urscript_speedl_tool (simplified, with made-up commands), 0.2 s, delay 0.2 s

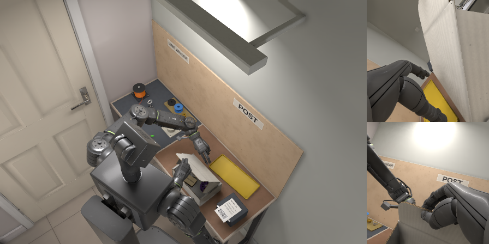R -15 1392 779, 12 57 81, 54 -72 43, 0, tips 13 36 102, 19 46 104, 7 45 103, -9 36 47, -18 35 43. L 95 1513 874, 31 92 -24, -43 37 83, 80, tips 13 8 104, 19 -83 106, 5 -86 106, -8 -33 56, -18 -33 50. Base. Camera 1644, -1 81 59, 100 1 0

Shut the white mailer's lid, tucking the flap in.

right: speedl(in_tool([0.002, -0.001, -0.001, 0.00, 0.00, 0.00]), a=5)
right: rq_move(255)
right: set_thumb([0.000, 0.000, 0.000])
right: set_index([0.000, 0.000, 0.000])
right: set_middle([0.000, 0.000, 0.000])
right: set_ring([0.000, 0.000, 0.000])
right: set_little([0.000, 0.000, 0.000])
left: speedl(in_tool([0.007, 0.005, 0.014, 0.01, -0.03, -0.05]), a=5)
left: rq_move(2)
left: set_thumb([0.000, 0.000, 0.000])
left: set_index([0.000, 0.000, 0.000])
left: set_middle([0.000, 0.000, 0.000])
left: set_ring([0.000, 0.000, 0.000])
left: set_little([0.000, 0.000, 0.000])
set_base([0.000, 0.000, 0.00])
